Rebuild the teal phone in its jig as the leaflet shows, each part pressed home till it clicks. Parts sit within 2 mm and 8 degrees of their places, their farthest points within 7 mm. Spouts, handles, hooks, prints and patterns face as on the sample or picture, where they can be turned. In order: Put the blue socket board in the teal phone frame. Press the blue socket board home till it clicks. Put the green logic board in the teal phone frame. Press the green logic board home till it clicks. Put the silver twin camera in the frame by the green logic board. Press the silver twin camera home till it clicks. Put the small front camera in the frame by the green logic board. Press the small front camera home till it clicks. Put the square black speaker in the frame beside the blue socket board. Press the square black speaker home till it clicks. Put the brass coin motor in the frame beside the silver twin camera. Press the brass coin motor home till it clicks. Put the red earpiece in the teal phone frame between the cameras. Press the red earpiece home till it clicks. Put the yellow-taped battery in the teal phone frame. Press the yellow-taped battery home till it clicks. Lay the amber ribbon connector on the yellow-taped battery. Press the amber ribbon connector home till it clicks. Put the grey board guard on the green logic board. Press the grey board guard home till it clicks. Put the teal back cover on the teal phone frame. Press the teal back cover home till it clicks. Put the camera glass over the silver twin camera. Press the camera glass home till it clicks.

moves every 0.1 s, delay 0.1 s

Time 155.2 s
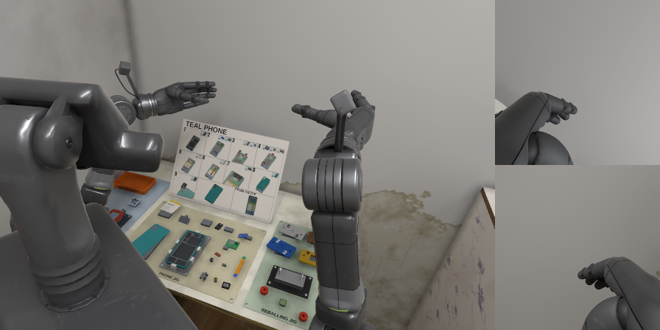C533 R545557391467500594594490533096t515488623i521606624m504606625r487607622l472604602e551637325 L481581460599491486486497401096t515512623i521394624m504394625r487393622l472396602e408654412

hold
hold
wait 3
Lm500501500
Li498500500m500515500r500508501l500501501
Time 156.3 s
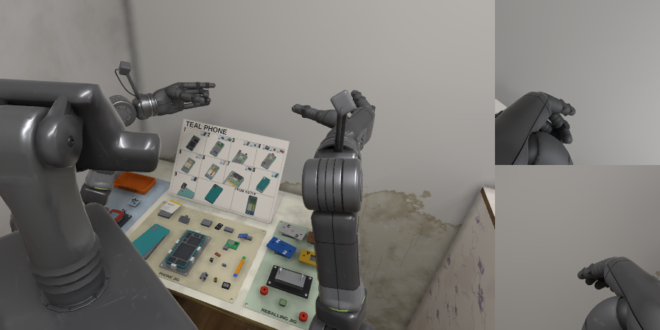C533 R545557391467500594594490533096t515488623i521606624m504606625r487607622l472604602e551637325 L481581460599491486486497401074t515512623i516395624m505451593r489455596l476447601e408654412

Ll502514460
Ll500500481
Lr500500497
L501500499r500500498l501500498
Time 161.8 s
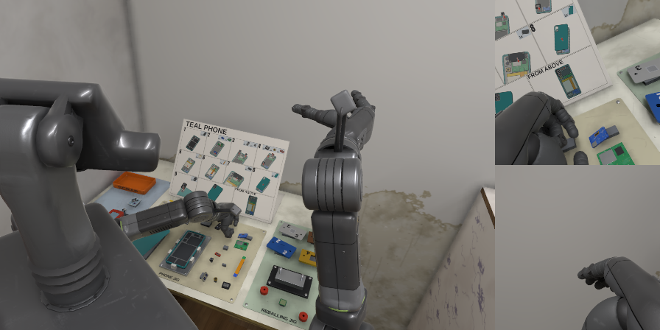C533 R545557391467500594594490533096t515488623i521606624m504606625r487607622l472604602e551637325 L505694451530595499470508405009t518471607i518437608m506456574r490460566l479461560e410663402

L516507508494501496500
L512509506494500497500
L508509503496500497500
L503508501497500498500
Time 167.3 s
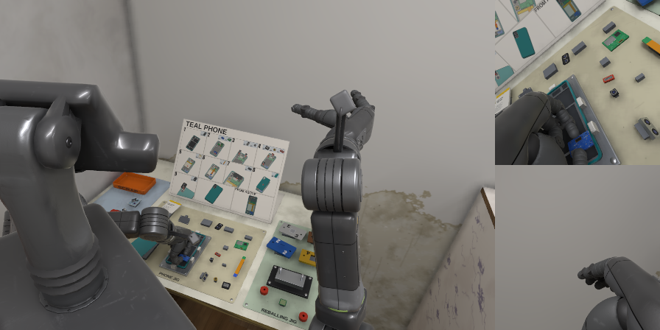C533 R544557391467500594594490533096t515488623i521606624m504606625r487607622l472604602e551637326 L464699421497599489466489407006t517468607i518439608m506456564r490458557l478459552e378648397

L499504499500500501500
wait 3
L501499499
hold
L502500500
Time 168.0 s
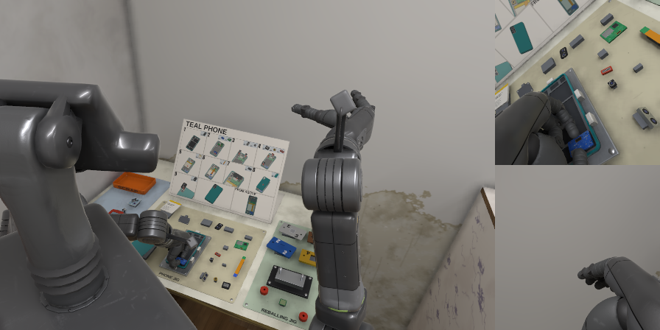C533 R544557391467500594594490533096t515488623i521606624m504606625r487607622l472604602e551637326 L464700420496599489466488407006t517468607i518439608m506456564r490458557l478459552e378648396

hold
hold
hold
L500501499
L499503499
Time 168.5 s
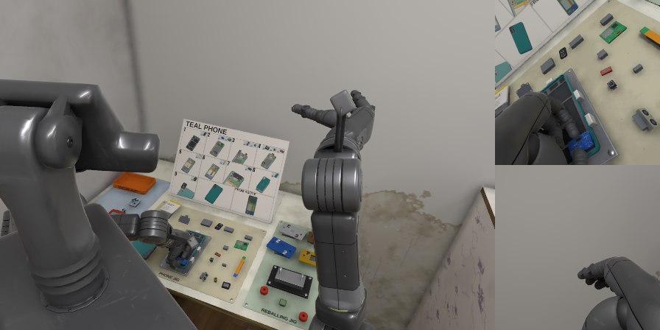C533 R544557391467500594594490533096t515488623i521606624m504606625r487607622l472604602e551637326 L464700421496599489466489407006t517468607i518439608m506456564r490458557l478459552e378649396

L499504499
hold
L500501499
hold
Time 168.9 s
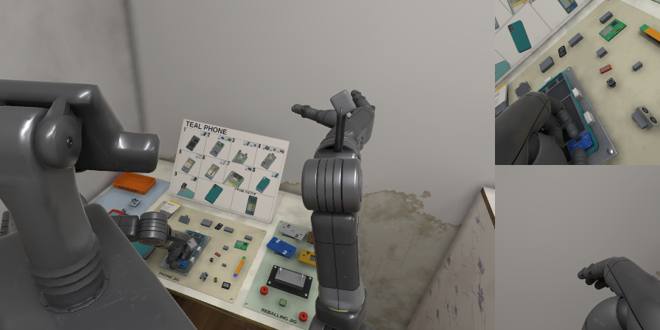C533 R545557391467500594594490533096t515488623i521606624m504606625r487607622l472604602e551637326 L464701420496599489466489407006t517468607i518439608m506456564r490458557l478459552e378649396

hold
L500500499
L500499499t500497498i500504498
Lt500499500i500501500
Lt500501500i500499500
Lt500502500
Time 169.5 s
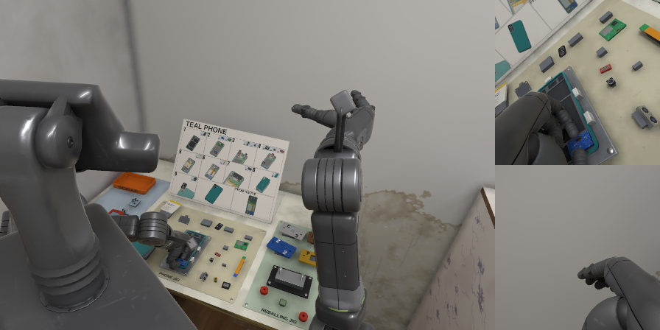C533 R545557391467500594594490533096t515488623i521606624m504606625r487607622l472604602e551637326 L464701420496599489466489407006t518468607i518439608m506456564r490458557l478459552e378649396

Lt500502500i500498500
Li500498500
Lt500503500i500497500
L501497500t499509501i499490500m500501503r500500502l500501502
L501494500t498516501i498486499m500500506l500501504
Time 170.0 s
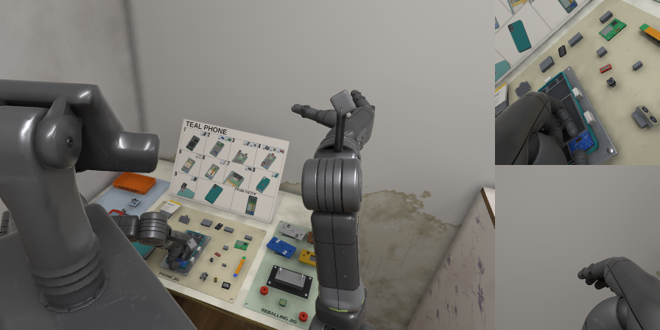C533 R544557391467500594594490533096t515488623i521606624m504606625r487607622l472604602e551637326 L464701420496599489466488407011t518471606i518436608m506456564r490458557l478459552e378649396

L501491500499500500500t498514504i497483504m500501507r500502506
L500489499t498511506i498488507m500500506r500501505l501501505
L499488496498500501500m500500504r500500504l501501503
L498489493r500500502l501501503
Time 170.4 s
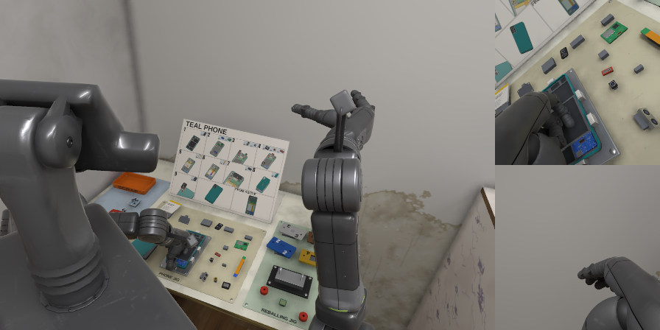C533 R544557391467500594594490533096t515488623i521606624m504606625r487607622l472604602e551637326 L464698420496599488466487407035t515488612i515418613m506457572r490459563l478460557e378647397

L498493489498500501500r500500502
L496497486498499501500m500500501
L496499485498500501500t500500501r500500501
L496499486498500501500
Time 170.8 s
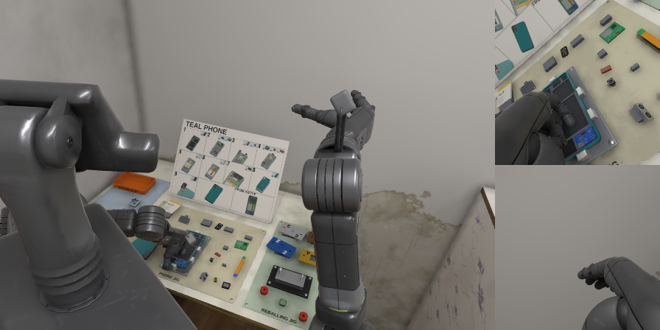C533 R545557391467500594594490533096t515488623i521606624m504606625r487607622l472604602e551637325 L462696416495599485467484407038t515489613i515417615m506456574r490459565l479461559e377647397

L498499490
L499500493
hold
hold
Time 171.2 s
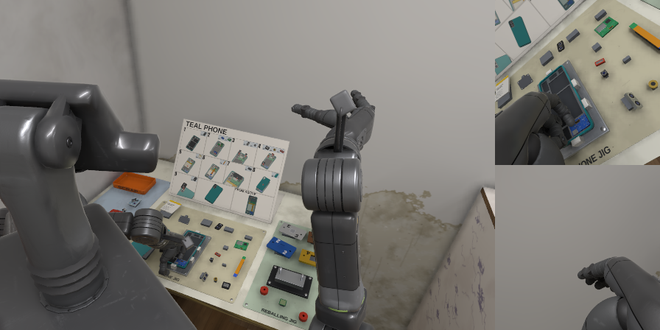C533 R544557391467500594594490533096t515488623i521606624m504606625r487607622l472604602e551637325 L461696413494599484466483407038t515490614i515417615m506457574r490459565l479461559e376647396

hold
L501502499
L501505499
L501507499
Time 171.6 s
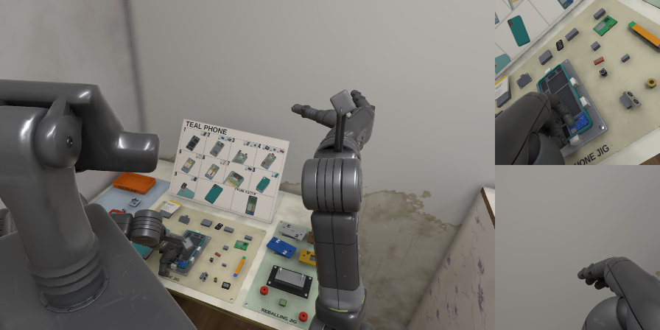C533 R544557391467500594594490533096t515488623i521606624m504606625r487607622l472604602e551637326 L461697412494599484466483407038t515490614i515417615m506457574r490459565l479461559e376647395

L500507500
L500507499
L500509498i500498501
L500512498
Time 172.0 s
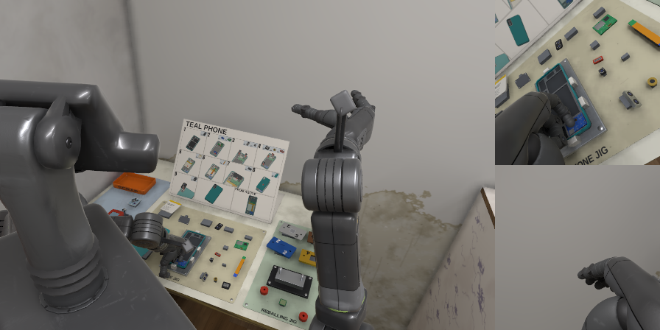C533 R544557391467500594594490533096t515488623i521606624m504606625r487607622l472604602e551637326 L461699413495599486466485407037t515490614i515420613m506457574r490459565l479461559e376648394

L499513497i500496503
L499513496i500495504
L499513496i500493505
Li499492505
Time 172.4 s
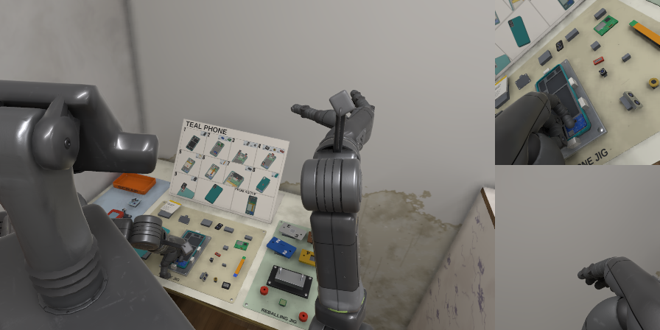C533 R544557391467500594594490533096t515488623i521606624m504606625r487607622l472604602e551637326 L462700414496599487466487407036t515489614i515422612m506457574r490459565l479461559e376648394

Li500490506
Li500489506
Li500488506
Li500486506
L499511495t501494493i501500497
L499508495t502489492i502507495
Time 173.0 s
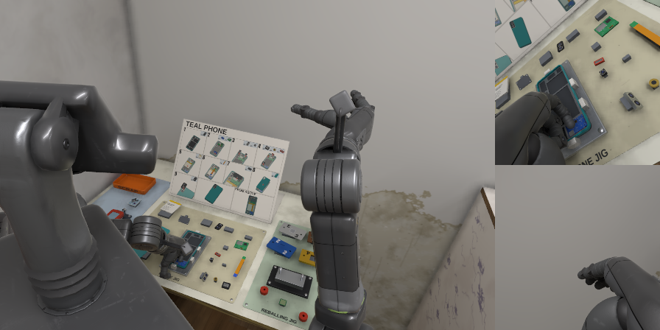C533 R544557391467500594594490533096t515488623i521606624m504606625r487607622l472604602e551637326 L462699413496599488466487407036t515489614i515421613m506457574r490459565l479461559e376648394

L502502498t500497499i500501499
L507490503498500501500t500492499i501509498m500500498r500500498l500500498
L519484512501500500500t501482493i503518492m500500497r500500497
L532487522503500499500t503475487i505523487m500500497l501500497
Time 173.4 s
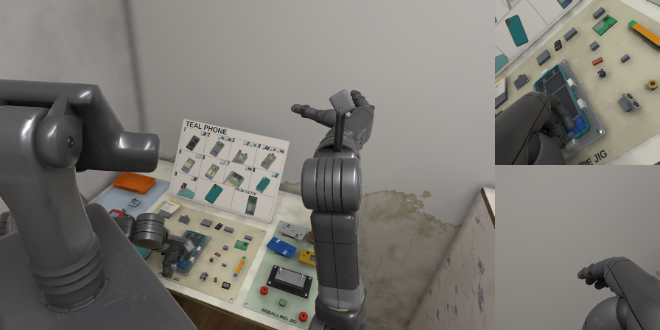C533 R544557391467500594594490533096t515488623i521606624m504606625r487607622l472604602e551637326 L463698414495599485467485407023t516480610i516427609m506456573r490459564l478461558e377649395

L541494530504500499500t502480490i503518491m500500497r500500497l501499497
L545497533505500498500t500511503i498488506m500500503r500500503l500500502e544520516
L545498533506500498500m500500502r500500502l500500503
L544499533506500498500i497485507r500499503
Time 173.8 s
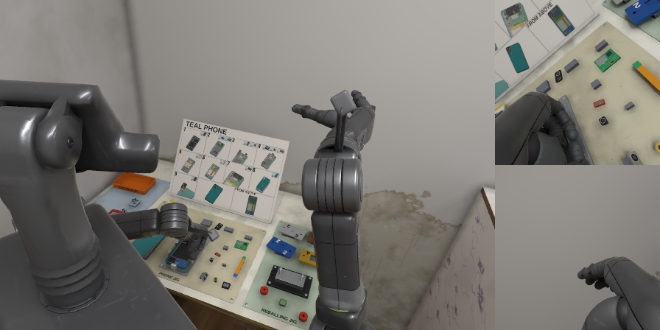C533 R545557391467500595594490533096t515488623i521606624m504606625r487607622l472604602e551637326 L481696428497600492466491406010t517471605i518434606m506457573r490460564l478461558e396658402

L544499532506500498500m500500501r500500502
L544499532506500498500
L539501528505500498500
L531505522504500498500
